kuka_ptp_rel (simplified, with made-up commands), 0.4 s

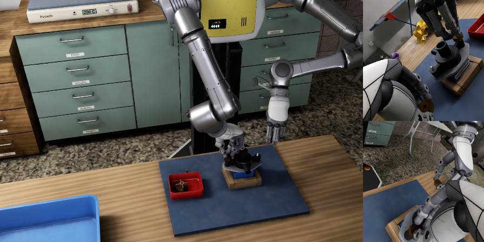R joints 108 25 -144 73 -161 -52 -124, 608 -101 142, 0 0 -100, -45 89 0, 7, tips 17 39 134, 26 62 135, 7 62 135, -11 43 71. L joints 58 47 -87 127 20 -74 88, 538 69 126, 0 0 -100, -96 28 0, 17, tips 16 -33 134, 26 -66 135, 7 -66 135, -11 -47 60. Torso joints 741. Base. Camera 1642 -366 1061, -80 9 -59, 13 99 -3

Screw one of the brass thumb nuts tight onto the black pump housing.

R: PTP_REL {A1 1.63, A2 5.95, A3 -0.09, A4 11.91, A5 16.46, A6 24.24, A7 9.77}
R: GRIP(7.1)
R: SET_index({index_x -0.3, index_y 0.9, index_z 0.1})
L: PTP_REL {A1 0.03, A2 0.02, A3 0.06, A4 -0.32, A5 0.23, A6 0.35, A7 -0.16}
L: GRIP(2.3)
